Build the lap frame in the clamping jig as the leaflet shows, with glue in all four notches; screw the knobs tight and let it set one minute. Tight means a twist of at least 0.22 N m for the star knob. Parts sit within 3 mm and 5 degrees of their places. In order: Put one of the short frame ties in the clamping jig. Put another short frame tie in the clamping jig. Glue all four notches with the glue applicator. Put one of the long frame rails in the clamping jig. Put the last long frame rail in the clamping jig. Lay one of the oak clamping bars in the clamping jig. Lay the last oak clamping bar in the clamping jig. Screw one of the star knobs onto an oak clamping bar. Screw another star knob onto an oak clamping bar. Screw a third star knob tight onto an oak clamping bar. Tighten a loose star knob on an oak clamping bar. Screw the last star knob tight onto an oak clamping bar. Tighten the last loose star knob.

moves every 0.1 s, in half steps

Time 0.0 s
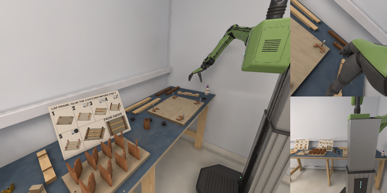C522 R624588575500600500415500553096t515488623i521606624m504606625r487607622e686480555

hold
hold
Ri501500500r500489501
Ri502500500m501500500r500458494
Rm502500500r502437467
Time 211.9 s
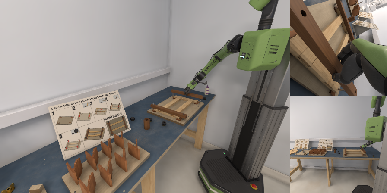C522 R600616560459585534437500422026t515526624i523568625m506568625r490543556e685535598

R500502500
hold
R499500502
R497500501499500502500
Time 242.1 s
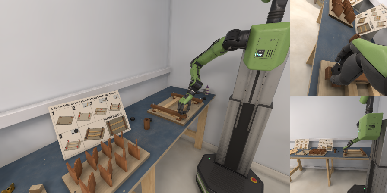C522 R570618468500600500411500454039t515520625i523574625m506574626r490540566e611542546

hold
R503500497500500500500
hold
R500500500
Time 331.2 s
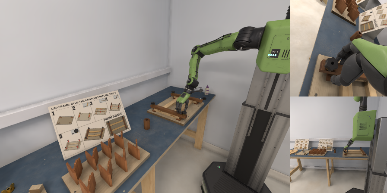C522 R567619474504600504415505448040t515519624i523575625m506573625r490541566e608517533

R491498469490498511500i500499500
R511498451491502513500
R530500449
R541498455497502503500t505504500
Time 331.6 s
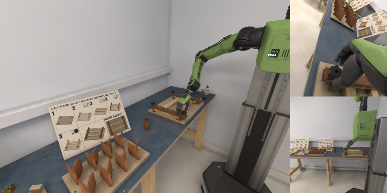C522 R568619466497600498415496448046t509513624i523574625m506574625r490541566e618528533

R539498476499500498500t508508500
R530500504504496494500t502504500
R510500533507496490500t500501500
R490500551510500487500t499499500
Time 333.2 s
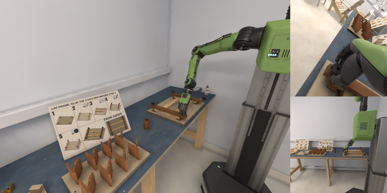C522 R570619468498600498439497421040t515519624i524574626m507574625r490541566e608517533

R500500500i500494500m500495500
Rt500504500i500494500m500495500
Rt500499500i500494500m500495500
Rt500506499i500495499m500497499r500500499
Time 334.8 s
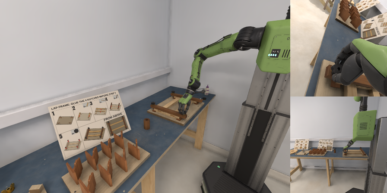C522 R570619468500600500418500443028t513524624i523567625m505568625r490542557e614523534

R499500503500524500500
R499500503500522500500
hold
hold
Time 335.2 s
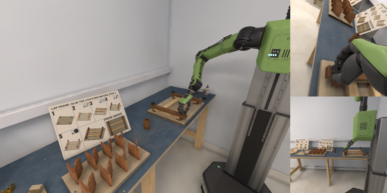C522 R570619468500600499411500455028t513524624i523567625m505568625r490542556e617527534

hold
R499500503502514499500
R499500503502528499500
R499500503502534499500
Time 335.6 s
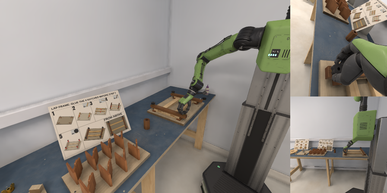C522 R570619468500600500406500466028t513524624i523566625m505568625r490542556e620530533

R500500504502536499500
R502500504501536497500
R502500504499534498500
R502500504499522498500
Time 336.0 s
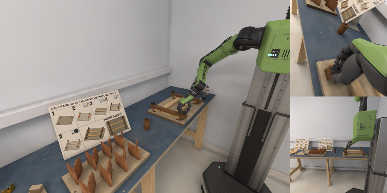C522 R570619468501600499401501490028t513524624i523566625m505568625r490542556e626538531

hold
R502500504502502499500
hold
Rt507540483r499501499
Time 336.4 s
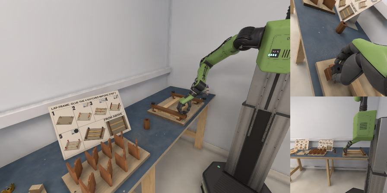C522 R570619468501600500400501491028t513524624i523566625m505568625r490542556e627539530

R503500503500502500500
R502500504501514497500
R502500504501526497500
R502500504501534497500
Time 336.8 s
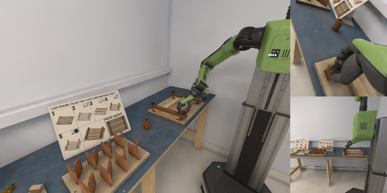C522 R569619468502600500400502504028t514524624i523566625m505568625r489543556e628542529

R503500503500536496500
R503500503498536496500
R503500503498536496500
R503500503500536496500
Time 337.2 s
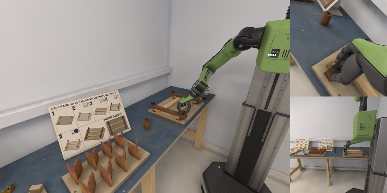C522 R569619468504600498404504529028t514524624i523566625m505567625r489543556e631550524

R503500503500536496500
R503500503500534496500
R505500502498532496500
R504500500499522498500
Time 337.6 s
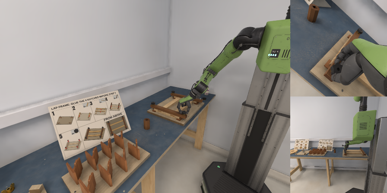C522 R569619468504600496414506550028t515524624i523566625m505567624r489543556e632556519

hold
hold
R501500502500500500500
hold
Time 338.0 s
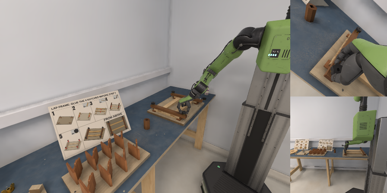C522 R569619468504600496415506552028t515522624i523565625m505566624r489543556e632556518

Rt505542482i498481493m500484493
hold
Rt504537486i498484495m500486495
R504500500t501517496i498493498m500494498
R506502499t500499500i499501500m499500500
R506502499501498497500t500498500i500502500m500502500
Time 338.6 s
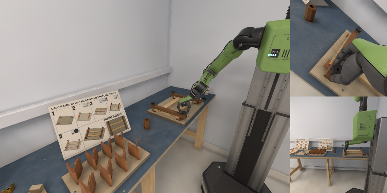C522 R569619469505600496415506552031t515521625i523567625m505567625r489543556e632556518

Rt500497500i500503500m500503500
R505500498500496500500t500497500i500503500m500503500
R503500497500492500500t500494500i500508500m500509500r500498504
R501500497501468502500t500497499i500508499m501508500r501497506
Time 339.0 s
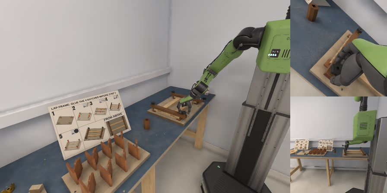C522 R570619468505600497412506547043t515516625i524574626m505575625r489542558e632556518

R502502499502440505500t500499499i500505499m501504500r501497507
R503500501501424506500t500502500i500501500m501499500r500499506
R502500499501424506500r500500504
R502500499500446504500i500499500
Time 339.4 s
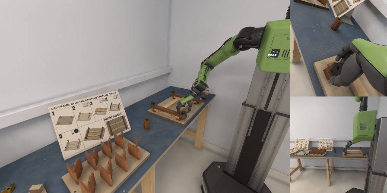C522 R570619469502600500400502502044t515517624i524577625m506576625r490540565e629543528

Ri500499500r500500501
hold
R501500497500500500500
R502500499
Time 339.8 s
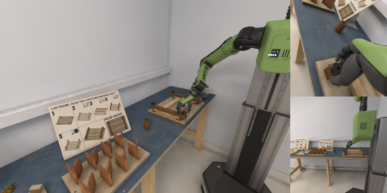C522 R570619468501600500400501492043t516517624i524576625m506575625r490540566e627540530

hold
Rt499503500i500498500m500498500
Rt499505500i500495500m500496500
Rt500505500m500496500
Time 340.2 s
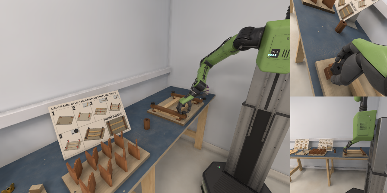C522 R570619468501600500400501492037t515521624i524572625m506573625r490540566e627540530

Rt500505500i500496500m500496500
Rt500504500i500496500m500496500
Rt500499500i500499500m500501500
Rt501512497i499495499m500495498r500500499
Rt503528491i498487497m499488496r500500497
Rt505541483i498480494m499481493
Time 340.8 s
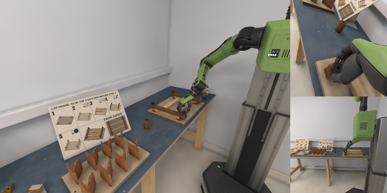C522 R570619468501600500400501492030t515525624i523570625m506570625r490540564e627540530

R500498500500504500500t505539483m499482493r500500497
R500498500500510500500t505540482i497479493m500481492r500500497
R499498498499520498500
R498498501499528498500r500501497
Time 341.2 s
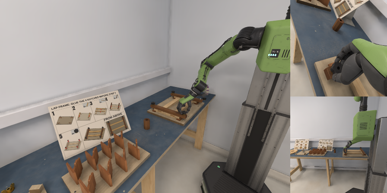C522 R570619468502600500400502500028t513526624i524569625m507569624r490540561e628542529

R500498500499532498500
R500498500501532497500t509540482r500501497
R500498500501528497500
R500498500499526498500
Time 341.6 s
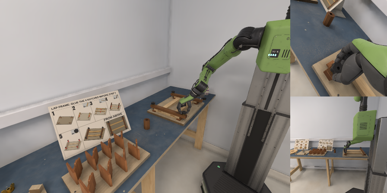C522 R570619468504600499403504523028t513525624i523568625m507569624r490541557e631549525

R500500500499524498500r500501499
R500500500499522498500
R500498500499514498500
hold
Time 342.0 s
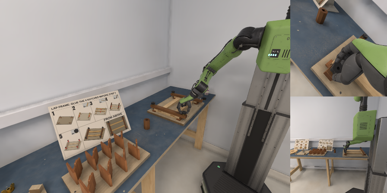C522 R570619468504600498407505535028t513525624i523568625m507569624r490542556e632552522

R500500500502502499500
Rt509541481r500501499
hold
hold
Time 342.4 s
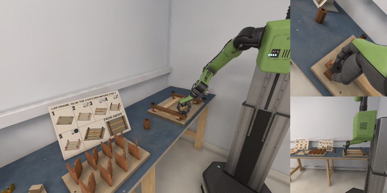C522 R570619468504600498407505536028t514525624i523568625m507569624r490543556e632553521

R502498499499510498500
R502498499499520498500
R500500500499526498500
R502500499499528498500
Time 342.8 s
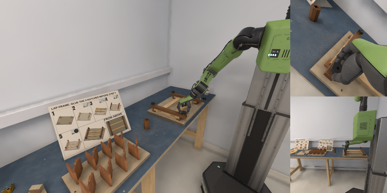C522 R570619469505600497413506548028t515525624i523568625m507568624r490543555e632555519

R502498499499520498500
hold
hold
R501500502500500500500
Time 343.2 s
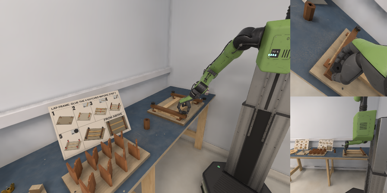C522 R570619469505600496416506553028t515525624i523568625m507568624r490543555e632557517

hold
hold
hold
Rt507541483i498482494m498484494
R501500497t503521495i499491498m499492498
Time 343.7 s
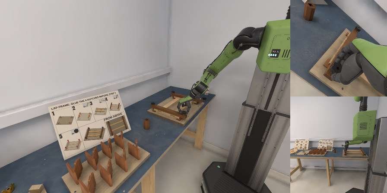C522 R570619469505600496416506553028t515524625i523568625m507568624r490543555e632557517

Rt499500500i499500500m501500500
Rt500498500i500502500m501502500
R501500497500498500500t500498500i500503500m501503500
R503500497500496500500t500498499i500504500m500504500
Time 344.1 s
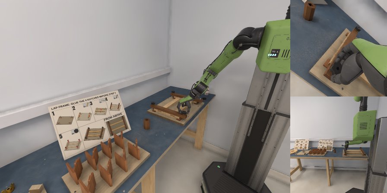C522 R569619469505600496416506553034t515521625i524570625m507570625r490543555e632557517

R502500499500488500500t500493499i500507500m500507500r500499503
R500500500502458504500t500495499i500504500m499506500r500497506
R500500500502428505500t500498500m499503500r500497507
R502500499501414508500m499499500r500499506
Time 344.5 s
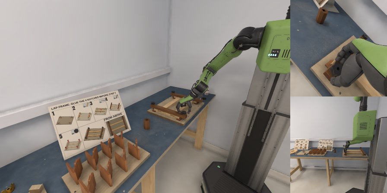C522 R569619469504600499404504527045t515516624i524576625m507577625r490540561e631550523

R504500500501410506500r500500504
R504500500500410504500t500501500r500500503
R502498499498416501500
R500498500498446501500
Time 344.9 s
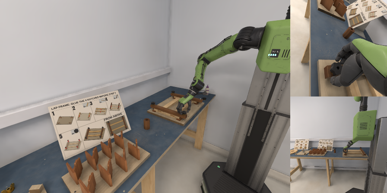C522 R570619469500600501407500464043t515517624i524576625m506575625r490540566e620529533

hold
R502500499
hold
R502500499500500500500
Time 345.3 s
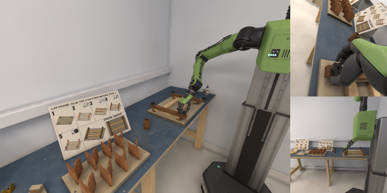C522 R570619468500600500410500456043t515517624i524576625m506575625r490540566e617527534

Rt500504500i500496500m500497500
Rt500505500m500496500
Ri500496500
Rt500504500i500496500m500496501
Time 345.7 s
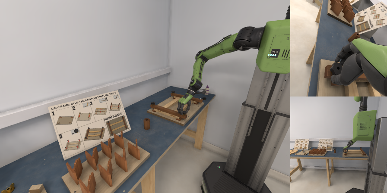C522 R570619468500600500410500456036t515521624i524572625m506572625r490540566e617527534

Rt500504500i500496500m500496501
Rt500504500i500496500m500496500
Rt501507498m500497498
Rt502523493i499489497m500490495r500500498
Rt504537485i498482494m499483493r500500497
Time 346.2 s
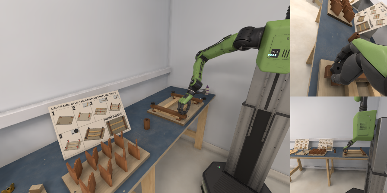C522 R570619468500600500410500456030t515524624i524569625m506569625r490540565e617527534

Rt504539483i497481493m499482492r500500497
Rt504539483i497479493m499480492r500500497
R498498501500506500500r500500497
R498500501500514500500r500500497
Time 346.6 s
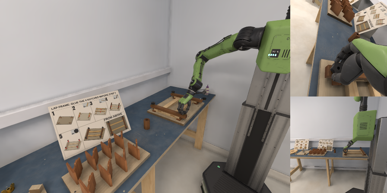C522 R570619468500600500410500457028t515525624i524568625m505569625r490540561e618527534

R498500501500522500500r500501497
R498500501500528500500
R498500501500532500500t506539483r500501498
R498500501502532499500
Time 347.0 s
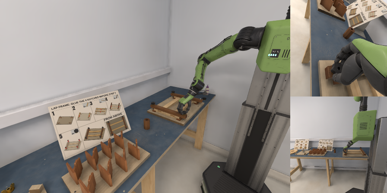C522 R570619468501600500403500474028t512525624i524567625m505569625r490541558e623533532

R499500503502528499500i497481494m500480492r500501498
R499500503500526500500
R499500503499524498500
R499500503499522498500
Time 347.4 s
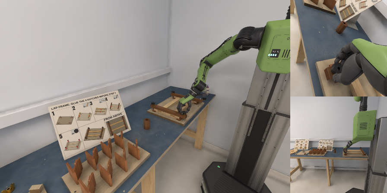C522 R570619468501600500400501493028t512525624i524567625m506569625r490542556e627540530

R499500503502514499500
R501500502502506499500t509540483i497481493r500501500
hold
hold
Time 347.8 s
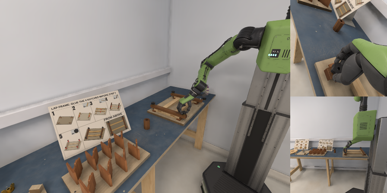C522 R570619468502600500400502498028t512525624i524567625m506569625r490543556e628542529

R500500504499512498500
R500500504499522498500
R501500502501528497500t509540482
R501500502501530497500
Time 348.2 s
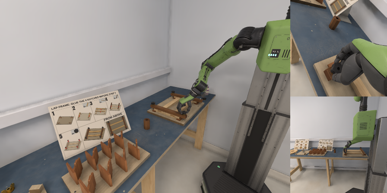C522 R570619468502600499401503511028t513525624i524567625m506569625r490543556e630546527

R502500504499530498500
R502500504499530498500
R502500504501530497500t512540482
R502500505501528497500
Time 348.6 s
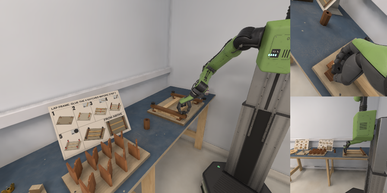C522 R569619468504600498405504530027t510525624i524565625m507569625r490543556e631551523

R502502505501520497500
Rt515540482m499478491
hold
hold
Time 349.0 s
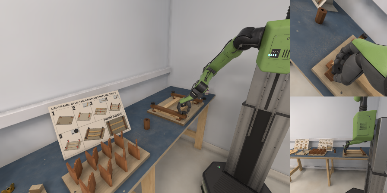C522 R569619468504600498407505537027t510525624i525565625m508570625r490543556e632553521

R502502505500494500500t517541482i496484494
R504502505501486502500
R502500505501484502500
R502502505503488501500
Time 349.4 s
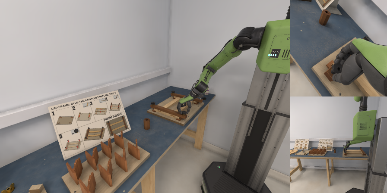C522 R569619468504600498405504530027t512525624i524565625m508569625r490543556e631551523

R502502505502494499500
hold
R502502504500502500500
hold
R501500502500500500500
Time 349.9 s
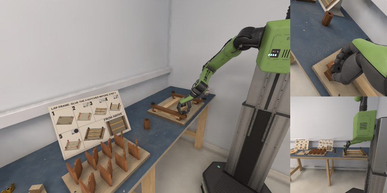C522 R569619468504600499403504524027t515525624i524566625m508569625r490543556e631550524

hold
hold
hold
R500500500500500500500
Rt513541481
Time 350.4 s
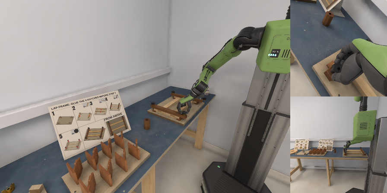C522 R569619468503600499403504523027t515525624i524566625m508569625r490543556e631550524

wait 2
Rt510539482m498480491
R501500502500504500500t505520495i499492498m498490497
R502500504500506500500t499500500i500501500m501500500
Rt500498500i500502500m501501500
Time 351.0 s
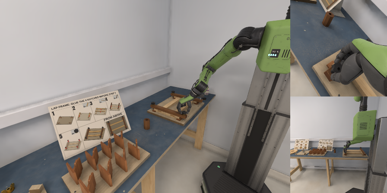C522 R569619468503600499403504523029t517524625i524567625m507570625r490543556e631550524

R502502504t501498500i499503500m501502500
Rt501497500i500503500m500503500
R503500501500502500500t500492500i500507500m499507500r500499503
Rt499494500i500508500m499506500r500499505
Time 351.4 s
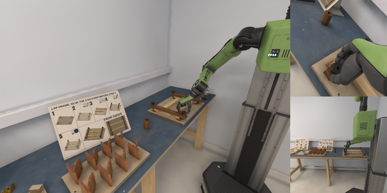C522 R570619469504600499403504525036t517521625i524571625m508573625r490543556e631550524

Rt498497500i500504500m499501500r500499505
R499500498t498501500r500499505
Ri500499500r500499504
Rr500499504
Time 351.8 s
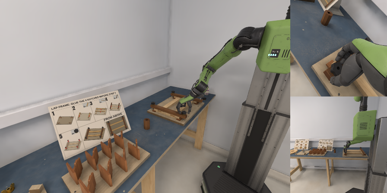C522 R570619468504600499403504525044t515517625i524576625m507576625r490541564e631550524

R500500500500498500500
R500500500500496500500
R500500500500494500500
R500500500501476502500
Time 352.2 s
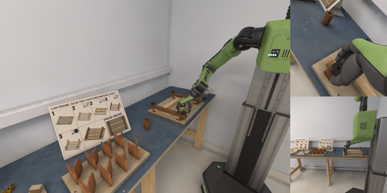C522 R570619468504600499403504523043t515517625i524576625m507575625r490541566e631549524

R500498500502448504500
R501498502500428504500
R503500501499424503500
R502500499498424501500
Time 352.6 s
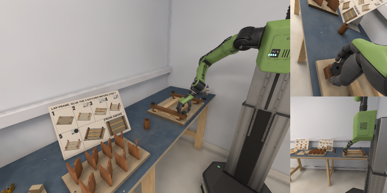C522 R570619469501600500401501484043t515517625i524576625m507575625r490541566e623534532

R499500498498424501500
R499500498498422501500
R502500499497424503500
R502498499495444504500
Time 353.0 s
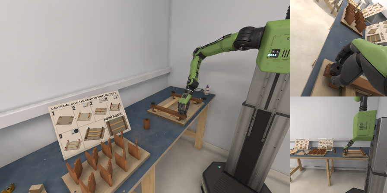C522 R570619469499600499430499429043t515517625i524576625m507575625r490541566e610519533

R502498499496474502500
hold
hold
hold
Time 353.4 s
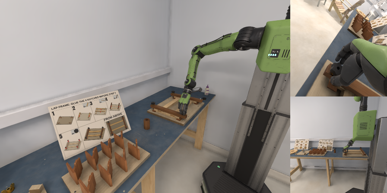C522 R570619469498600498439497421043t515517625i524576625m507575625r490541566e608517533

hold
Rt500505500i500495500m499495500
hold
Rt500505500i500496500m500495500
Rt500505500i500496500m500495500
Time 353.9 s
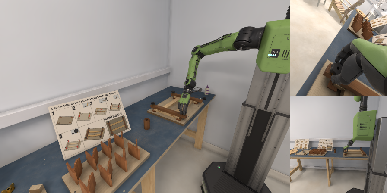C522 R570619469498600498439497421034t515522625i524571625m506571625r490541566e608517533

Rt500505500i500496500m500498500
Rt500500499i500496501m500500499
Rt501510498i499497499m500495498
Rt502526493i498490497m500487496r500500498
